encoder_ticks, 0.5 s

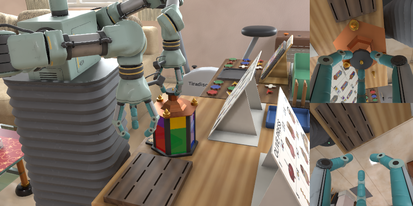R joints 125 67 -120 113 -111 105 -104, 416 -381 1020, 0 0 -100, 39 -92 0, 44, tips 0 -30 147, 26 15 147, -26 15 147. L joints 115 6 -112 98 -90 82 -113, 443 -31 1000, 0 0 -100, -99 -14 0, 47, tips 0 31 146, 27 -15 146, -29 -16 146. Torso joints 359. Base. Camera 664 -1075 1412, -25 88 -40, 97 24 -6
3468,2810,679,3333,788,3248,865,44,0,-30,147,26,15,147,-26,15,147,3352,2119,774,3162,1019,2985,762,47,0,31,146,27,-15,146,-29,-16,146,359,0,0,2048

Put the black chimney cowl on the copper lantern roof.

3468,2810,679,3333,788,3248,865,45,0,-29,147,26,15,147,-26,15,147,3347,2120,772,3164,1015,2980,765,53,0,35,147,30,-17,146,-32,-18,146,359,0,0,2048
